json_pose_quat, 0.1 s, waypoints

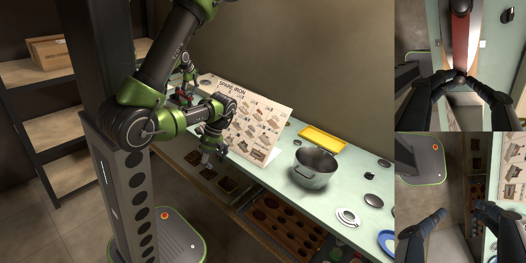R 161 -217 164, 31 1 -95, 95 4 31, 49, tips 0 -34 146, 12 32 147, -12 32 147. L 471 279 146, -1 -1 -100, 100 -7 0, 15, tips 0 18 145, 12 -15 146, -12 -14 146. Base. Camera -364 -641 775, 57 58 -59, 73 -68 4
{"right": {"position": [0.161, -0.217, 0.164], "rotation": [0.108, 0.685, 0.712, 0.111], "gripper": 0.049, "thumb": [0.000, -0.034, 0.146], "index": [0.012, 0.032, 0.147], "middle": [-0.012, 0.032, 0.147]}, "left": {"position": [0.471, 0.279, 0.146], "rotation": [0.000, 0.732, 0.681, -0.004], "gripper": 0.015, "thumb": [0.000, 0.018, 0.145], "index": [0.012, -0.015, 0.146], "middle": [-0.012, -0.014, 0.146]}, "base": [0.000, 0.000, 0.000]}

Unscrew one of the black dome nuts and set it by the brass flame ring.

{"right": {"gripper": 0.050, "index": [0.012, 0.033, 0.147], "middle": [-0.012, 0.033, 0.147]}, "left": {"position": [0.471, 0.279, 0.147], "rotation": [0.000, 0.719, 0.695, 0.001], "gripper": 0.001, "thumb": [0.000, 0.005, 0.140], "index": [0.012, -0.005, 0.143], "middle": [-0.012, -0.005, 0.143]}}
